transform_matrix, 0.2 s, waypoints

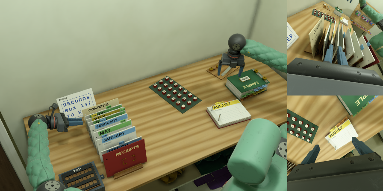R 550 -571 258, 0 0 -100, -75 -66 0, 102. L 896 198 173, -36 -87 -34, -93 29 23, 15. Base. Camera -101 680 1388, 52 -49 -70, -68 -73 -1
right matrix: 0.665 -0.747 0.001 0.550 -0.747 -0.665 0.004 -0.571 -0.002 -0.003 -1.000 0.258; gripper: 0.102
left matrix: 0.103 -0.927 -0.359 0.896 -0.397 0.293 -0.870 0.198 0.912 0.232 -0.338 0.173; gripper: 0.015
base: 0.000 0.000 0.000

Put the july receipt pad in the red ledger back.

left matrix: 0.092 -0.930 -0.355 0.901 -0.385 0.296 -0.874 0.207 0.918 0.217 -0.331 0.132
